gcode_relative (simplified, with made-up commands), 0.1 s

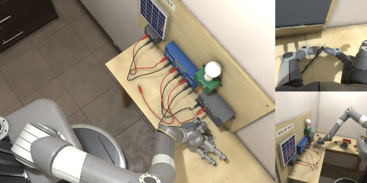R 664 -248 33, 73 -28 -62, -24 -96 15, 22, tips 0 -24 158, 30 125 157, 0 21 160, -30 124 157. Base. Camera 272 -275 1388, 15 26 -95, 85 -52 0

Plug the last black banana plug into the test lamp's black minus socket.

G91 G1 X0.0 Y-0.3 Z-2.7 A0.0 B0.0 C0.0 S21.8
